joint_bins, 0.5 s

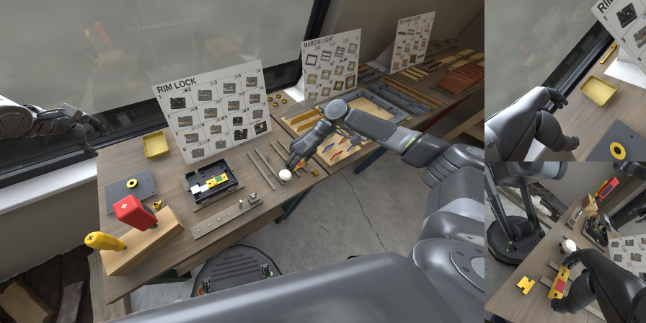R joints 63 62 -71 85 114 -80 -92, 417 -318 25, 0 0 -100, -30 95 0, 69, tips 15 5 124, 23 88 126, 6 90 125, -10 40 66, -21 39 59. L joints 81 70 -72 106 66 -66 38, 522 352 170, 0 0 -100, -100 1 0, 66, tips 15 -6 124, 23 -87 125, 7 -87 125, -10 -40 66, -21 -39 59. Torso joints 257. Base. Head -11 51. Camera 101 -15 556, 56 -13 -82, -20 -98 1

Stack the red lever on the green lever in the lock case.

128 128 128 128 128 128 128 117 128 137 128 128 125 128 128 123 128 128 129 125 128 128 125 128 128 128 128 128 128 128 175 128 128 128 128 128 128 128 128 128 128 128 128 128 128 128 128 128 128 128 128 128
